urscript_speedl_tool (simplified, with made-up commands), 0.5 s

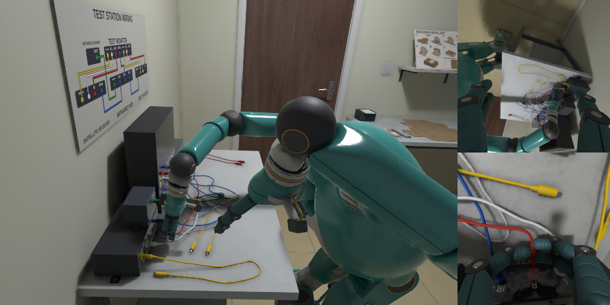R -162 580 720, -19 98 -6, 3 -6 -100, 4, tips 0 -13 130, 12 7 131, -12 9 132. L 70 314 433, -12 90 41, -97 -1 -26, 126, tips 0 75 145, 12 -74 147, -12 -74 147. Base. Camera 613, 1 38 92, 100 -4 0

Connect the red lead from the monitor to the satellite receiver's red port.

right: speedl(in_tool([-0.009, -0.001, 0.005, 0.00, 0.00, 0.00]), a=5)
right: rq_move(255)
right: set_thumb([0.000, -0.004, 0.003])
right: set_index([0.000, 0.003, 0.002])
right: set_middle([0.000, 0.004, 0.003])
left: speedl(in_tool([0.000, 0.000, 0.000, 0.00, 0.00, 0.00]), a=5)
left: rq_move(0)
left: set_thumb([0.000, 0.000, 0.000])
left: set_index([0.000, 0.000, 0.000])
left: set_middle([0.000, 0.000, 0.000])
set_base([0.000, 0.000, 0.000])
